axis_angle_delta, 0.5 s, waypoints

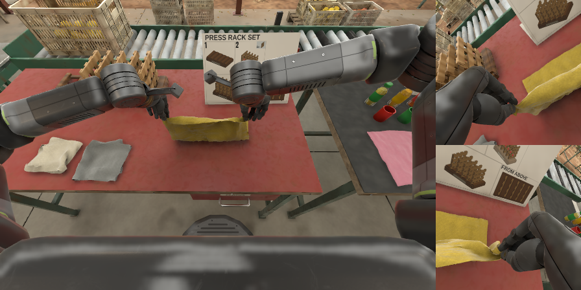R 451 -96 986, -5 0 -100, 88 -47 -5, 0, tips 13 41 124, 22 49 125, 4 50 126, -12 47 122, -28 49 109. L 449 182 985, -5 -1 -100, -100 -3 5, 0, tips 13 -43 124, 22 -51 126, 2 -50 126, -12 -47 122, -28 -49 109. Base. Head 0 57. Camera 68 1 1416, 53 0 -85, 0 -100 0

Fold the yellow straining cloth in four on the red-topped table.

right position: -4.2 -0.1 -4.1; rotation: -0.12 0.98 0.14 0.4; thumb: 0.9 4.2 -2.7; index: -0.5 -2.6 -1.5; middle: 0.1 -1.4 -0.8; ring: 0.0 0.0 0.0; little: 0.0 0.0 0.0
left position: -4.1 -0.1 -4.0; rotation: 0.02 0.98 0.20 0.4; thumb: 0.9 -4.1 -2.6; index: -0.4 2.8 -1.5; middle: 0.3 1.3 -0.8; ring: 0.0 0.0 0.0; little: 0.0 0.0 0.0
base: 0.0 0.0 0.0
head: 0.1 0.0
